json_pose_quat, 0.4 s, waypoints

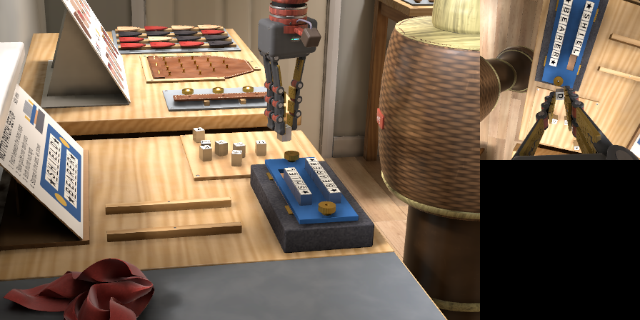R 416 213 114, 0 -2 -100, 90 44 -1, 18. Camera 527 1555 555, -2 -93 -36, -100 2 1
{"arm": {"position": [0.416, 0.213, 0.114], "rotation": [0.004, 0.528, 0.849, -0.008], "gripper": 0.018}}

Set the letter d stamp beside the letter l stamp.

{"arm": {"position": [0.417, 0.283, 0.096], "rotation": [0.000, 0.645, 0.765, -0.003], "gripper": 0.014}}
